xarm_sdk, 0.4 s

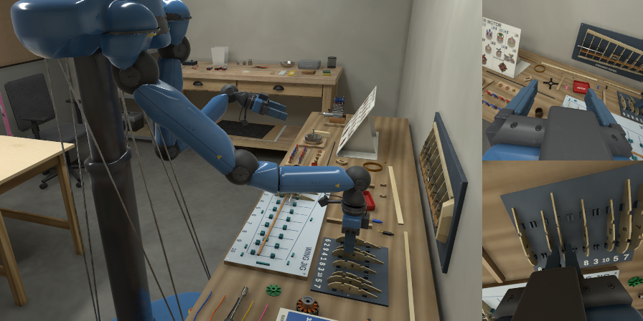R 649 -185 49, 0 0 -100, -27 -96 0, 14. L 467 330 310, 94 0 -34, 0 -100 0, 94. Base. Camera 403 -1171 752, -7 92 -40, 100 6 -2
right.set_servo_cartesian([649.3, -185.2, 48.6, -179.8, 0.2, -15.5])
right.set_gripper_position(124)
left.set_servo_cartesian([467.4, 330.0, 310.2, -180.0, -70.1, -0.1])
left.set_gripper_position(850)
base.move(0.0, 0.0, 0.0)

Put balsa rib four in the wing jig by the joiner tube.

right.set_servo_cartesian([648.8, -184.7, 37.2, -179.7, 0.1, -15.5])
left.set_servo_cartesian([467.3, 330.0, 310.2, -179.9, -70.2, -0.1])
